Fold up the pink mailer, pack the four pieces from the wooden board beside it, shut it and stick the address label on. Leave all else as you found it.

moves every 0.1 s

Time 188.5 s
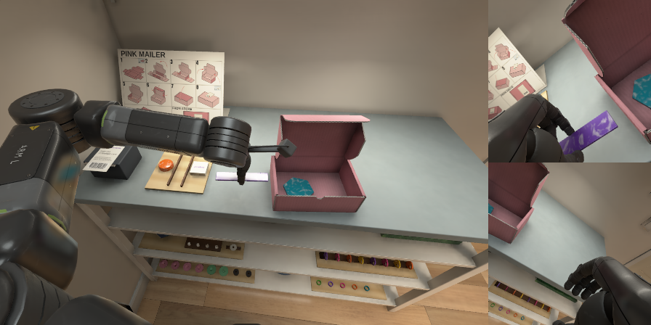C545 R613589286502600508521492597044t515517624i521577626m504576625r488577622l473579609e631550184 L502605347500600500497500400013t515473624i515436625m507455563r490457556l478458550e420554333 E523544

L551501489500499500500e558501519
L552499495500499500500
L553500501
L553501507
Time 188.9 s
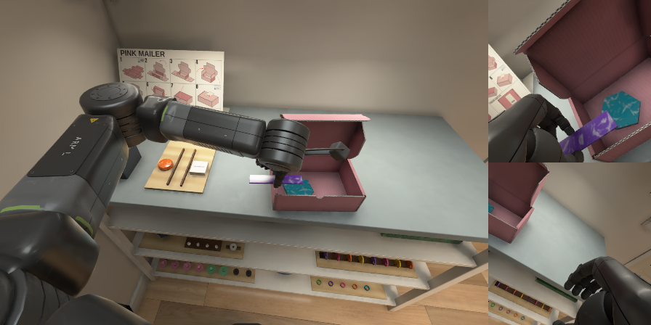C545 R613589286502600508521492597044t515517624i521577626m504576625r488577622l473579609e631550184 L524605345499600500498500400013t515473624i515436625m507455563r490457556l478458550e444555339 E523544

L551501511
L545504519e542502498
L537510529e533503497
L526520534e522508497
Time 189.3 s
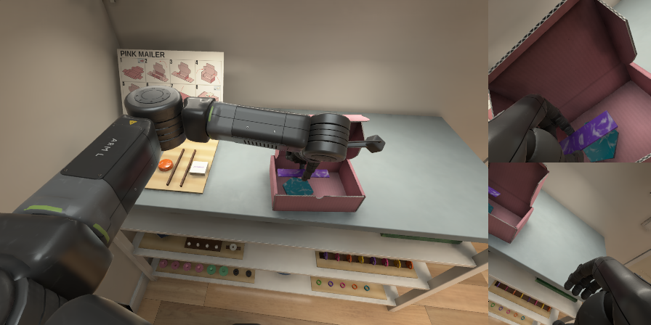C545 R613589286501600508521492597044t515517624i521577626m504576626r488577622l473579609e631550184 L542609354499600499498499400013t515473624i515436625m507455563r490457556l478458550e461556339 E523544

L514533531e513517497
L505541523e506521497
L500544514e503522497
L498538507
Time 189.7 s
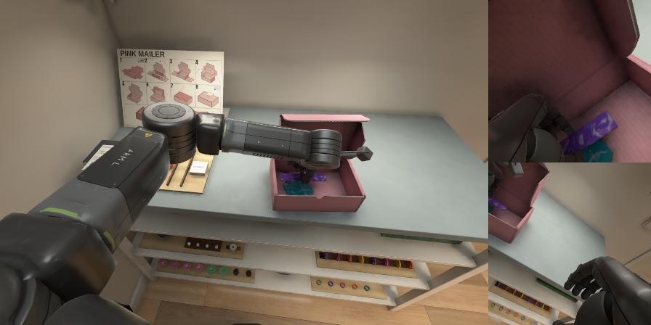C545 R613589286501600508521492597044t515517624i521577626m504576625r488577622l473579609e631550184 L545623362499600499498499400013t515473624i515436625m507455563r490457556l478458550e466563338 E523544

L498526503
L498513501t501490497i502510497
L498505500t500499500i500501500
Lt500501500i500499500
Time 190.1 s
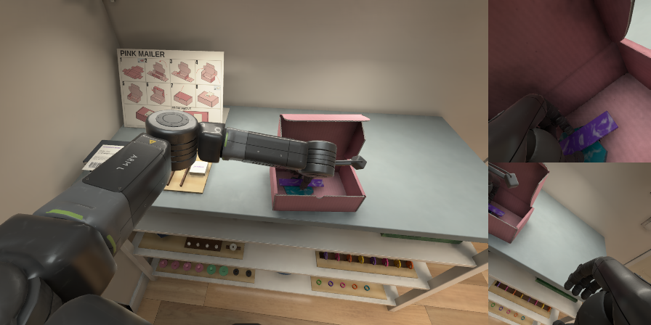C545 R613589286501600508521492597044t515517624i521577626m504576625r488577622l473579609e631550184 L545630363500600500498500400014t515474624i515435626m507455563r490457556l478458550e466567337 E523544

Lt500501500i500498500
Lt500501500i500498500
Lt500502500i500497500
Lt501503500i500496500
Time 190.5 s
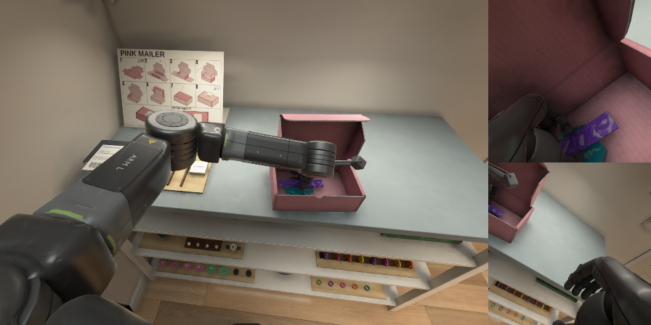C545 R613589286501600508521492597044t515517624i521577626m504576625r488577622l473579609e631550184 L545630363500600500498500400017t515476624i515434625m507455563r490457556l478458550e466567337 E523544

hold
Lt500499500i499496500
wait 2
Li500499500
hold
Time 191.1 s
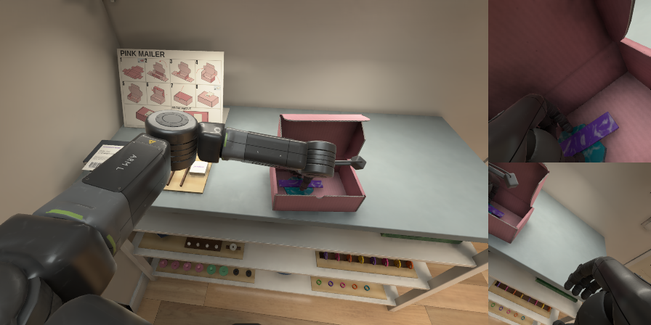C545 R613589286501600508521492597044t515517624i521577626m504576625r488577622l473579609e631550184 L545630363500600500498500400019t515476624i515429625m507455563r490457556l478458550e466567337 E523544

hold
Li500500501
hold
L498500499i501501501
L497500499i501501500
hold
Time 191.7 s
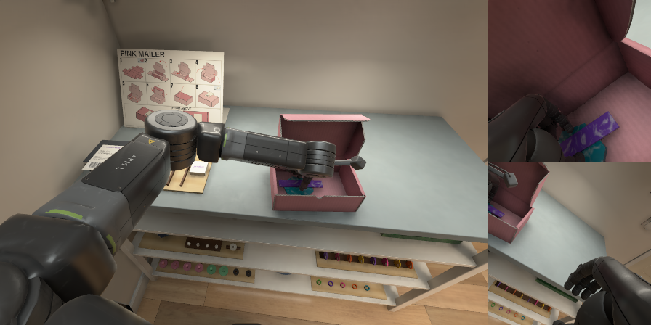C545 R613589286501600508521492597044t515517624i521577626m504576626r488577622l473579609e631550184 L544630363500600500498500400019t515476624i515430626m507455563r490457556l478458550e465567337 E523544

Li500501499
hold
hold
L499484499
L499467498i500501500
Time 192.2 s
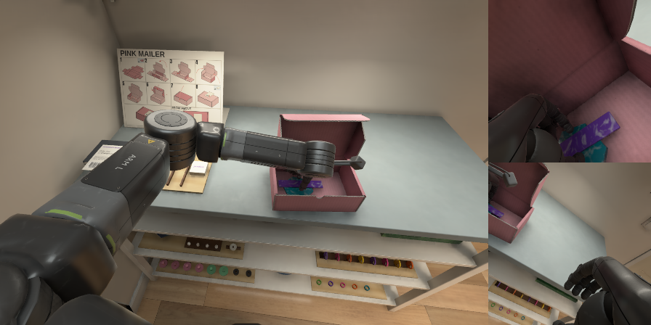C545 R613589286501600508521492597044t515517624i521577626m504576625r488577622l473579609e631550184 L544630363499600500498500400018t515476624i515430625m507455563r490457556l478458550e465567337 E523544

L499453494i500499500m500501504r500501502l500500502e498475504
L497452487t500503500i500497500m500502507r500502506l500501503e496473504
L490459475m500501509r500501504l501502506
L481470465t500503500i500497500r500503504l500501503
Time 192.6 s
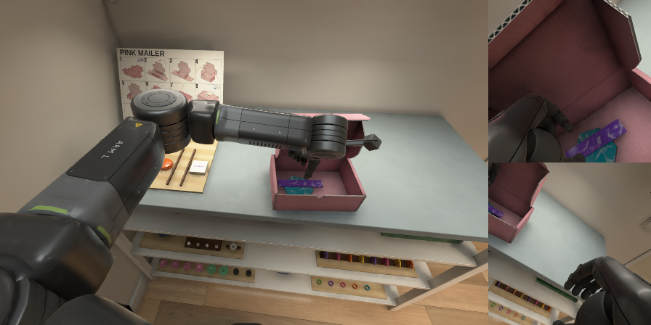C545 R613589286501600508521492597044t515517624i521577626m504576625r488577622l473579609e631550184 L544612359500600500498500400020t515477624i515429625m507457568r490458559l478459553e463557339 E523544

L467480467t500503500i500497500m500499504r500502504l501502503
L455490475m500500502l501501503
L448496484t500504500i500497500m500500502l501501503e456497500
L445499490r500500502e451497497
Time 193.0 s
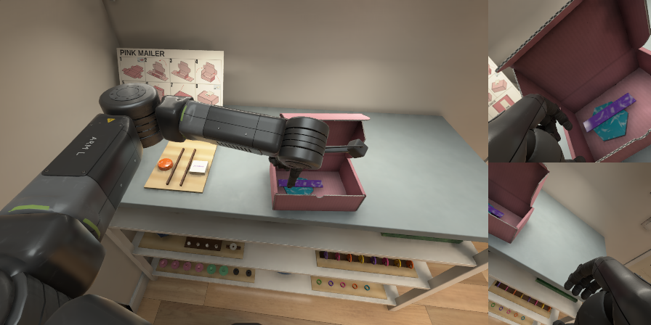C545 R613589286501600508521492597044t515517624i521577626m504576625r488577622l473579609e631550184 L527605346500600500498500400026t515481624i515425625m507457573r490460564l479461558e449555340 E523544

L445499499t500504500i500496500l500500501e445497494
L446501507499501500500t500502500i500498500r500499501l500500501e443499489
L449501517500502500500t500504500i500496500r500499501e441498485
L451501525500503500500t500502500i500498500e444498480
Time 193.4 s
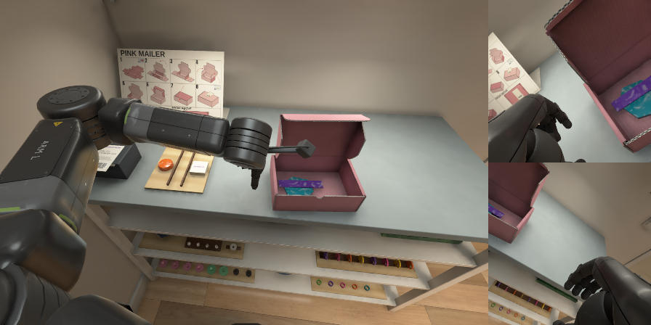C545 R613589286501600508521492597044t515517624i521577626m504576625r488577622l473579609e631550184 L505605348500600500496500400031t515485624i515422625m507457574r490460566l479461559e426554335 E523544

L453502530499503501500t500504500i500496500e447500477
L455502533500503500500t500502500i500498500e453499475
L456506534500502500500t500505500i500495500e458500475
L456507534500502500500t500502500i500498500e463501475
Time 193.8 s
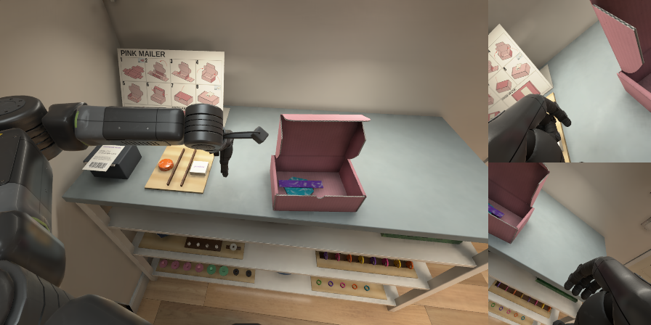C545 R613589286501600508521492597044t515517624i521577626m504576625r488577622l473579609e631550184 L489607359500600500492500400036t515488624i515418625m507457574r490460566l479461559e406554325 E523544

L457510533500502500500t500505500i500496500e468500476
L458514532500502500500t501502500i500498500
L459516532t500505500i500496500
L461517530501501500500i500497500
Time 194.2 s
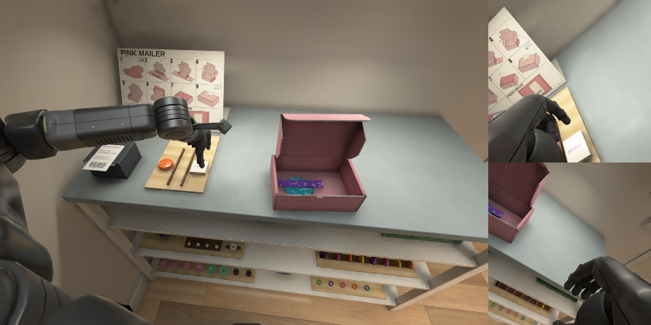C545 R613589286502600508521492597044t515517624i521577626m504576625r488577622l473579609e631550184 L472611373500600499490499401042t515492624i515414625m507457574r490460566l479461559e395555317 E523544

L475511519
L490504508t500501500
hold
L501499500
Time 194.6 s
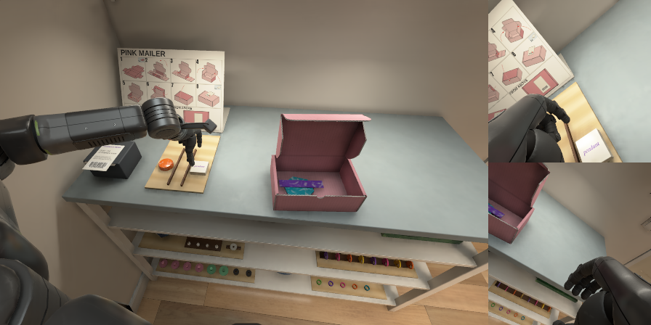C545 R613589286502600508521492597044t515517624i521577626m504576625r488577622l473579609e632550184 L463615379500600500489500401046t515495624i515412625m507457574r490460566l479461559e393555314 E523544

hold
hold
hold
L501500500
L502500500
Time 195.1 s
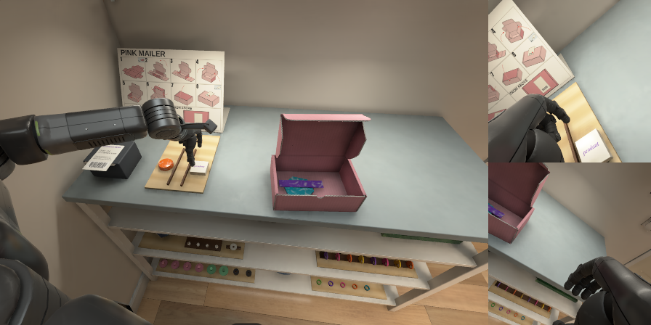C545 R613589286502600508521492597044t515517624i521577626m504576625r488577622l473579609e631550184 L463615379500600500489500401047t515495624i515412625m507457574r490460566l479461559e393555314 E523544

hold
hold
hold
L499516500500498500500
L499531501500497500500
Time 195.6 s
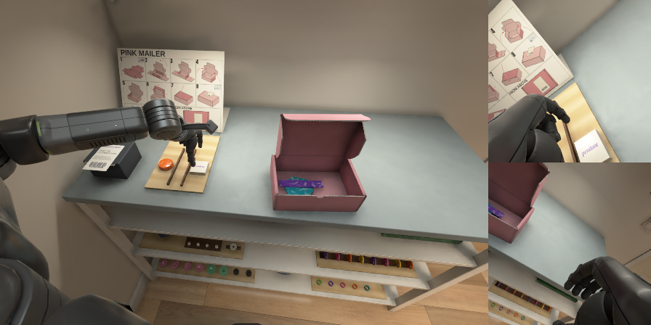C545 R613589286502600508521492597044t515517624i521577626m504576625r488577622l473579609e631550184 L463617379500600500490500401047t515495624i515412625m507457574r490460566l479461559e393556315 E523544

L499534500499497500500
L499525501
L500517500
L500513500
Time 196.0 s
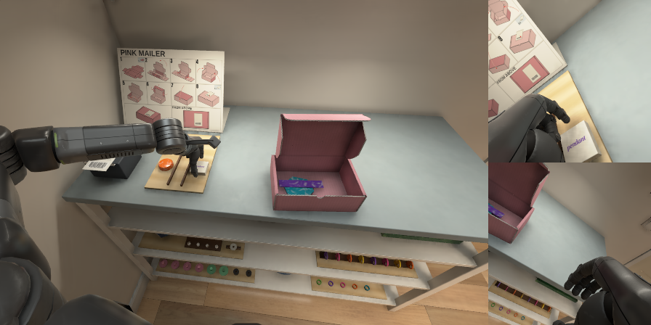C545 R613589286502600508521492597044t515517624i521577626m504576625r488577622l473579609e631550184 L463629379500600499493499400047t515495624i515412625m507457574r490460566l479461559e395560316 E523544

L500507499
L500502500
hold
Lt500497500i500503500
Lt500492500i500509500
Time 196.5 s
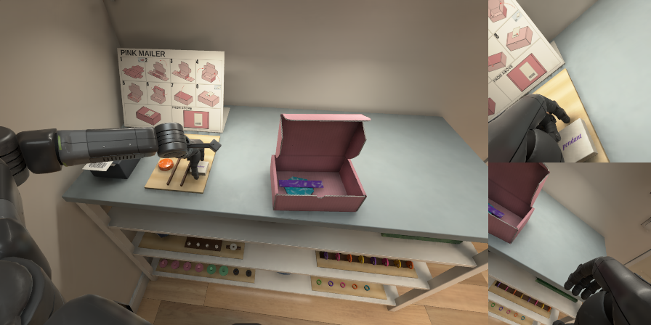C545 R613589286502600508521492597044t515517624i521577626m504576625r488577622l473579609e631550184 L463631379500600500493500400046t515495624i515412625m507457574r490460566l479461559e395560316 E523544

Lt500488500i500512500
Lt500489500i500512500
Lt500491500i500505500
Lt500499500i500503500
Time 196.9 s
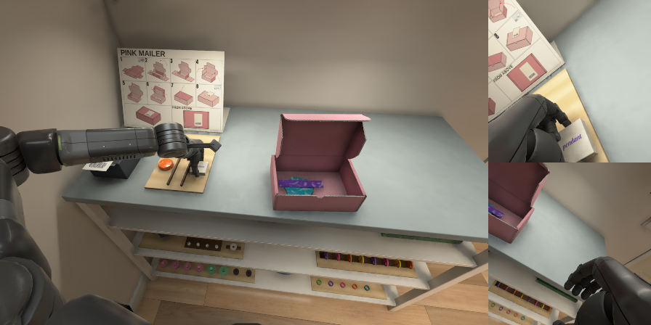C545 R613589286502600508521492597044t515517624i521577626m504576625r488577622l473579609e631550184 L463631379500600500492500400032t515486625i515422626m507457574r490460566l479461559e395560316 E523544

Lt501491499i501511498m500500498r500500498l500499498
Lt501484497i502519496m500500497r500500497l501500497
L500498500t501481497i502520496m500500497l501500497
L500490500t501478496i502521496m500500497r500500497l501499497
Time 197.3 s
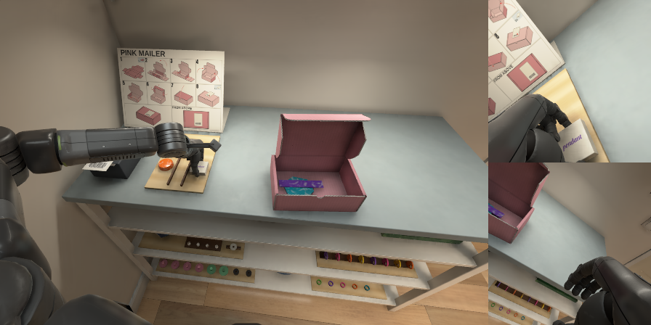C545 R613589286502600508521492597044t515517624i521577626m504576625r488577622l473579609e631550184 L463631379500600500493500400030t515486624i515424625m507456571r490460563l479461557e395560316 E523544

L500481500m500500497r500500497l501500497
L500475500m500500497r500500497l500500498
L500477500m500500497r500500497l500500498e498490499
L500484500
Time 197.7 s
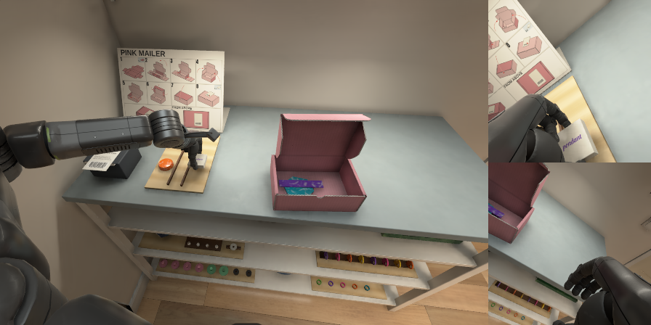C545 R613589286502600508521492597044t515517624i521577626m504576625r488577622l473579609e631550184 L463622379500600500493500400030t515485624i514424625m507456568r491460560l479461554e394557315 E523544

Lt501479496m500500497r500499497l500499498
L500499500
Lm500500497
Lm500499498r499499499l500499499
L507491495
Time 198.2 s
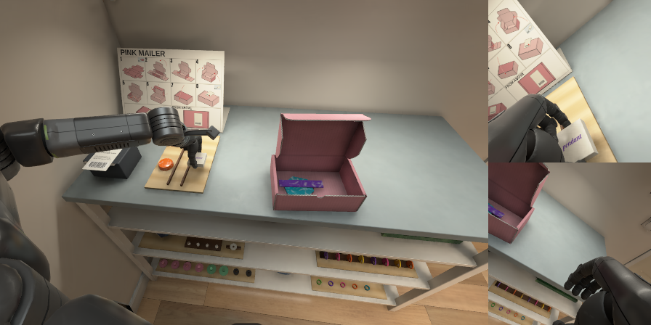C545 R613589286502600508521492597044t515517624i521577626m504576625r488577622l473579609e631550184 L463621379500600500493500400030t515485624i514424625m507456564r490459557l479459552e394556315 E523544

L519477485500499500500
L530467475m500499499r500499499
L535468471500499500500
L538474469
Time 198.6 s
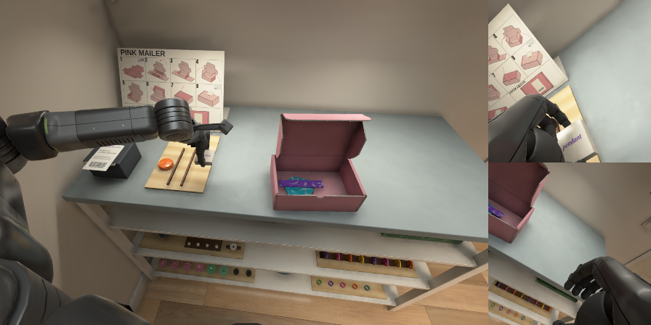C545 R613589286502600508521492597044t515517624i521577626m504576625r488577622l473579609e631550184 L473610371500600500494500400031t515485624i514424625m507455563r490458556l478459551e397555318 E523544

L541482467500499500500
L542490465e534495524
L543495464499498501500
L542498465
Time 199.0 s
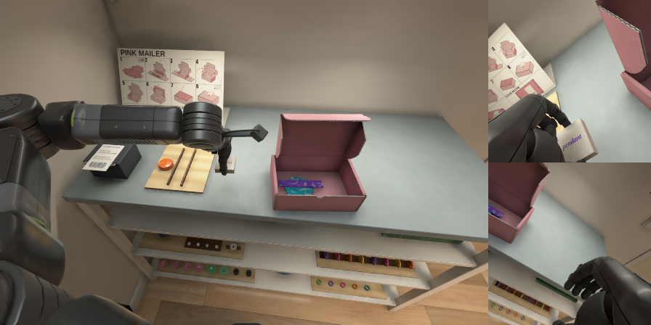C545 R613589286502600508521492597044t515517624i521577626m504576625r488577622l473579609e631550184 L491605357500600500496500400031t515485624i514424625m507455562r490458556l478459551e410553328 E523544

L543500465500498500500
L545500469
L549500476e558500519
L552500487499499500500e561500514
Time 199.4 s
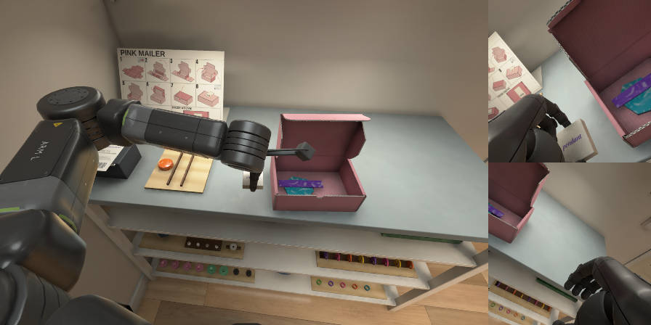C545 R613589286502600508521492597044t515517624i521577626m504576625r488577622l473579609e631550184 L507605345500600501497501400031t515485624i514424625m507455562r490458556l478459551e432554337 E523544

L553500498e558501509
L553500507t500480496r500499500l500499500e553501505
L552501514e550500501
L552500518e547500498
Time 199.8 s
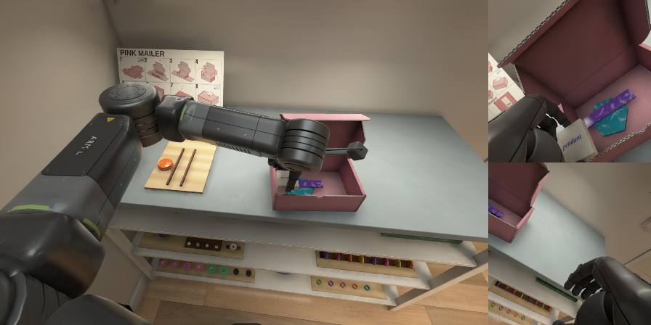C545 R613589286501600508521492597044t515517624i521577626m504576626r488577622l473579609e631550184 L531605346499600499499499400031t514485624i514424625m507455562r490457556l478458551e454554340 E523544

L551500520e546500495
L551500520e545500493
L551500519e548500489
L551502519e548501486
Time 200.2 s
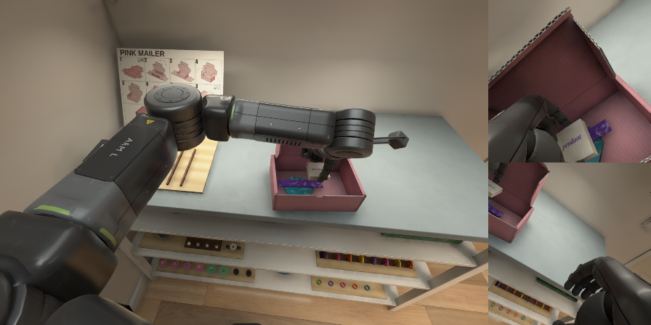C545 R613589286501600508521492597044t515517624i521577626m504576625r488577622l473579609e631550184 L553606353499600499499499400031t514485624i514424625m507455562r490457556l478458551e473555337 E523544

L550504520
L538517518
L521534513
L506547510
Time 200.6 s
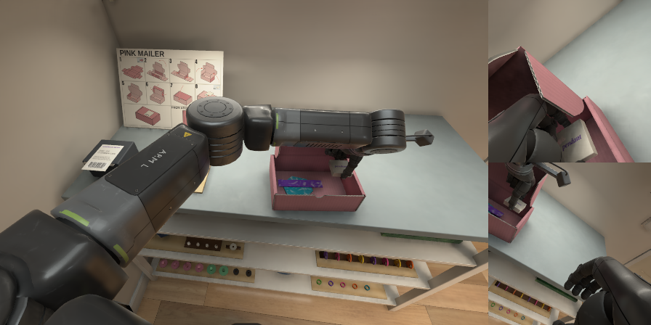C545 R612589286501600508521492597044t515517624i521577626m504576625r488577622l473579609e630550184 L569613360499600499499499400031t514485624i514424625m507455562r490457556l478458551e489559330 E523544

L499550507e504535492
L497541505
L498528502
L499514501t500490499i501511499
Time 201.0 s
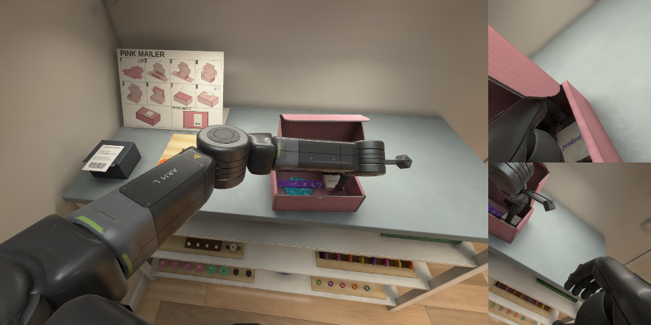C545 R613589287502600508521492597044t515517624i521577626m504576625r488577622l473579609e631550184 L570630362499600499498499400031t514485624i514424625m507455562r490457556l478458551e491570327 E523544

Lt500499500i500501500
Lt500501500i500499500
Lt500502500i500499500
Lt500502500i500498500
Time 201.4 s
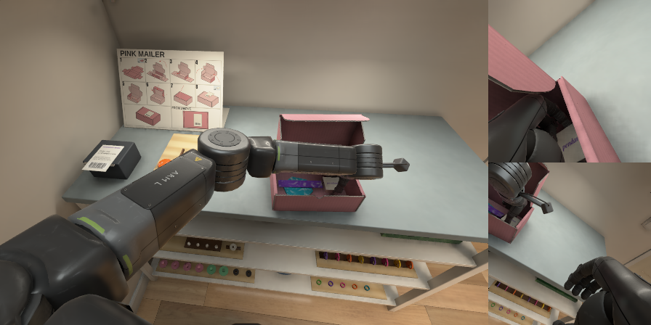C545 R613589286501600508521492597044t515517624i521577626m504576625r488577622l473579609e631550184 L570632362500600500498500400035t514488624i514422626m507455562r490457556l478458551e491571327 E523544

Lt500502500i500498500
Lt500502500i500497500
Lt500501500m500501503r500501502l500501502
Lt501500500i501498500m500502507r500503504l500501503
Lt501499500m500502507r500502507l501502505
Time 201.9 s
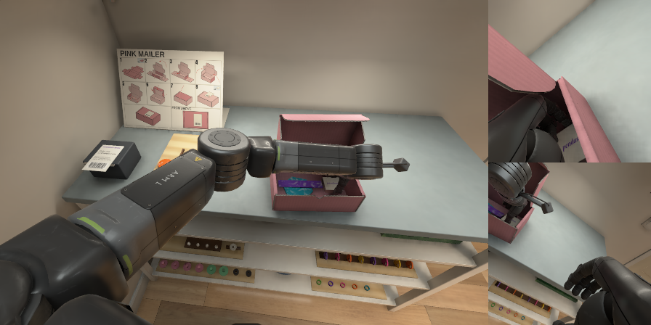C545 R613589286501600508521492597044t515517624i521577626m504576625r488577622l473579609e631550184 L570632362500600500498500400037t514489624i514418626m507456566r490458558l478459553e491571327 E523544

Lm500501507l500501503
Lm500500505r500500504l501502503
Ll501501503
Lr500500502l501501503
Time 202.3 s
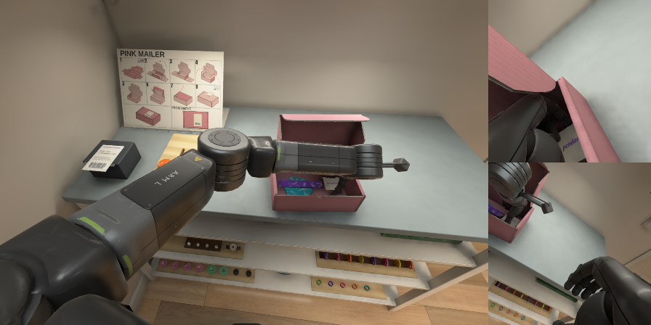C545 R613589286501600508521492597044t515517624i521577626m504576625r488577622l473579609e631550184 L570632362500600500498500400036t515488624i515418626m507457573r490460564l479461557e491571327 E523544

Lm500500501r500500502
L498499499l500500501
L497498499
hold
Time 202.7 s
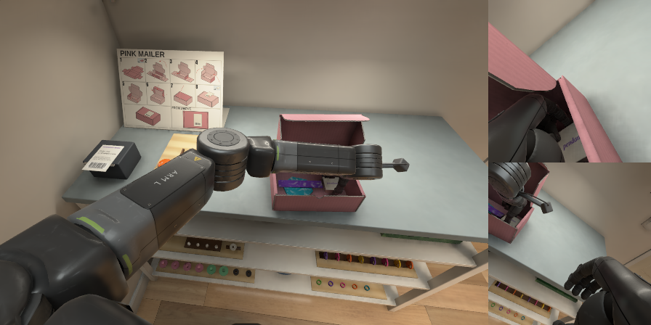C545 R613589286501600508521492597044t515517624i521577626m504576625r488577622l473579609e631550184 L569632362500600500498500400036t515488624i515418626m507457574r490460566l479461559e490571328 E523544

hold
L499499500
hold
L499496500
L499482499
L499466499
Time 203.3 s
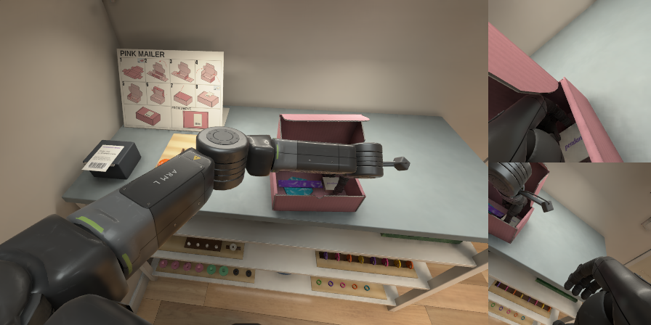C545 R613589286501600508521492597044t515517624i521577626m504576625r488577622l473579609e631550184 L569630362500600500498500400036t515488624i515418626m507457574r490460566l479461559e490570328 E523544

L499452497
L496448493e496473507
L484455488e484476511
L468467484e471483515
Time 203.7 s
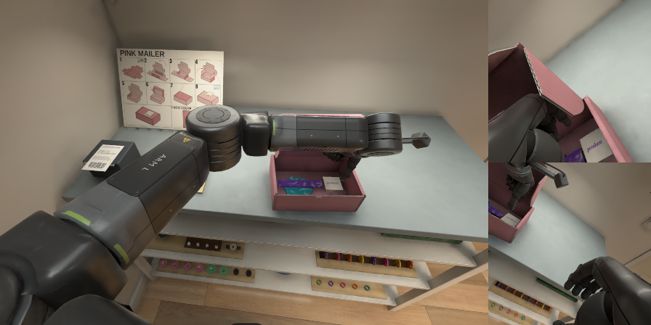C545 R613589286501600508521492597044t515517624i521577626m504576625r488577622l473579609e631550184 L568612360500600500498500400036t515488624i515418626m507457574r490460566l479461559e486560331 E523544

L455482482
L447493482
L443499481
L444499480t500502500i500499500
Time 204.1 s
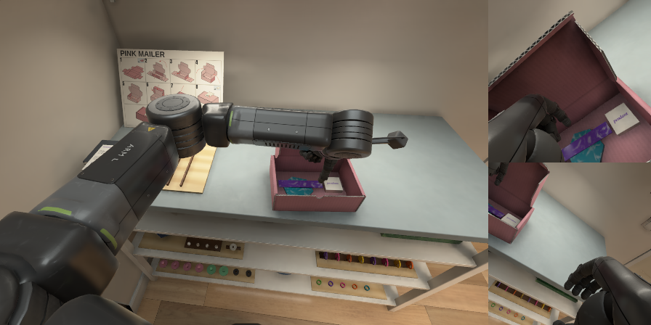C545 R613589287501600508521492597044t515517624i521577626m504576626r488577622l473579609e631550184 L550606353500600501498501400036t515488624i515418626m507457574r490460566l479461559e468559338 E523544

L445499480e454501506
L444499480e451497504
L443500482
L443499486499501501500
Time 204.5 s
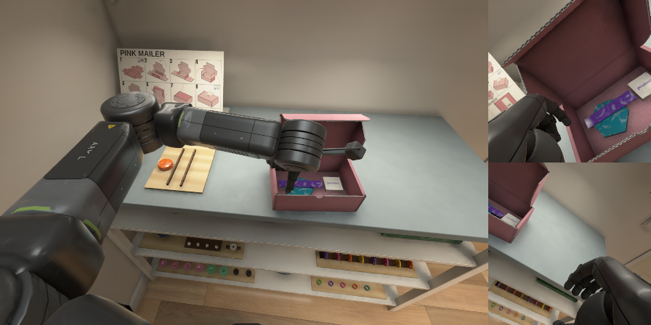C545 R613589286501600508521492597044t515517624i521577626m504576625r488577622l473579609e631550184 L525605344500600501498501400038t515490624i515417626m507457574r490460566l479461559e448559339 E523544

L442500495499502501500
L442501504499504501500
L444502514499505500500e433494480
L446501522500506500500t500502500i500498500
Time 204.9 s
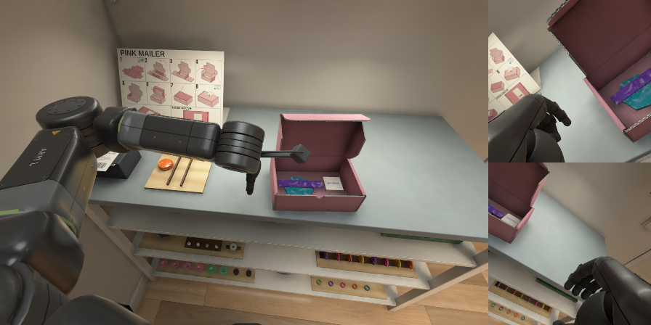C545 R613589286501600508521492597044t515517624i521577626m504576625r488577622l473579609e631550184 L502605345500600500493500400038t515490624i515417626m507457574r490460566l479461559e422558334 E523544

L448501526500506500500
L449500528500507500500i500498500
L450501529500507500500
L449501530500507500500t500502500i500497500
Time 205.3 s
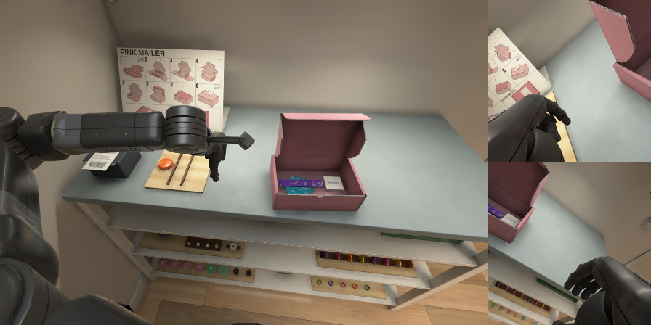C545 R613588286501600508521492597044t515517624i521577626m504576625r488577622l473579609e631550184 L482605356500600500484500401041t515492624i515415626m507457574r490460566l479461559e399556320 E523544

L449501529500507500500
L450501529500507500500t500501500i500499500
L451504529500507500500
L451506529500506500500
